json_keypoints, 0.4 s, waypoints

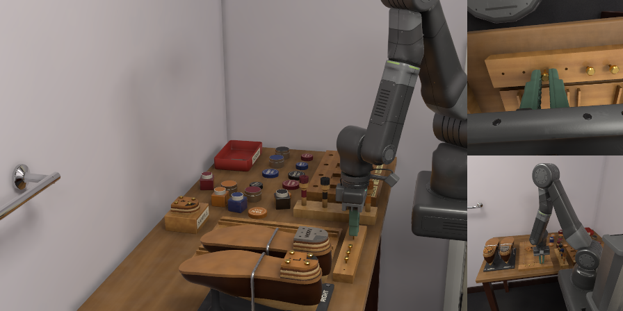R 303 216 50, 0 0 -100, 0 100 0, 9. Base. Camera 128 1652 783, 30 -89 -35, -95 -30 -4
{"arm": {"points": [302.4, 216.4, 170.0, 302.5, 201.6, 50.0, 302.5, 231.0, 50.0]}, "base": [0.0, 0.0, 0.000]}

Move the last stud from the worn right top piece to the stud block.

{"arm": {"points": [302.3, 216.1, 163.7, 302.5, 205.9, 43.8, 302.6, 226.3, 43.7]}}
